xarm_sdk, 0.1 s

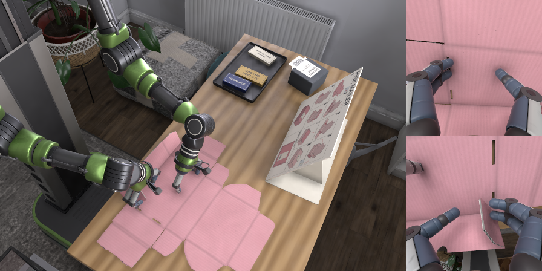R 435 -58 836, 1 0 -100, -9 -100 0, 48, tips 0 -33 130, 12 32 130, -12 33 131. L 517 71 818, 0 0 -100, -6 -100 0, 78, tips 0 48 144, 12 -45 147, -12 -49 145. Base. Camera 850 -451 1900, -28 53 -80, 86 51 3
right.set_servo_cartesian([434.8, -58.2, 835.8, 180.0, -0.3, -5.4])
right.set_gripper_position(322)
right.move_thumb(0.0, -32.6, 129.7)
right.move_index(11.5, 31.6, 130.2)
right.move_middle(-11.5, 33.1, 131.0)
left.set_servo_cartesian([517.0, 71.0, 817.9, -179.8, -0.1, -3.4])
left.set_gripper_position(523)
left.move_thumb(0.0, 48.0, 144.5)
left.move_index(11.5, -44.9, 146.6)
left.move_middle(-11.5, -48.5, 145.2)
base.move(0.0, 0.0, 0.0)

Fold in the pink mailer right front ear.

right.set_servo_cartesian([424.5, -33.2, 830.9, 180.1, 0.2, -3.0])
right.set_gripper_position(312)
right.move_thumb(0.0, -32.5, 130.2)
right.move_index(11.5, 31.6, 130.9)
right.move_middle(-11.5, 30.5, 130.3)
left.set_servo_cartesian([515.0, 72.6, 801.3, -178.7, -0.1, -3.6])
left.set_gripper_position(420)
left.move_thumb(0.0, 46.1, 145.5)
left.move_index(11.5, -43.0, 146.7)
left.move_middle(-11.5, -43.8, 146.7)
